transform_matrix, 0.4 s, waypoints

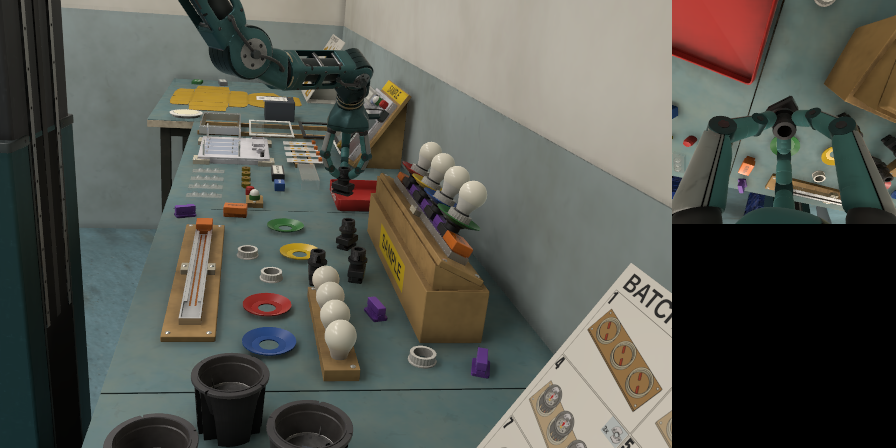R 430 369 919, 0 0 -100, 4 -100 0, 22, tips 0 -19 151, 17 10 151, -17 10 151. Base. Camera 442 -1071 1318, -1 94 -34, 100 4 7
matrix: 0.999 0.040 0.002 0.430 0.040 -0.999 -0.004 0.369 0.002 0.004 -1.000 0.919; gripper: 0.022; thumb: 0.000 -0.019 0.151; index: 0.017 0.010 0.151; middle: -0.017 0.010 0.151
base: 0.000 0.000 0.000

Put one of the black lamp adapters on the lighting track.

matrix: 0.999 0.032 -0.003 0.427 0.032 -0.999 0.003 0.369 -0.003 -0.004 -1.000 0.920; gripper: 0.008; thumb: 0.000 -0.004 0.143; index: -0.003 -0.002 0.139; middle: 0.003 -0.002 0.138
base: -0.082 0.000 0.002
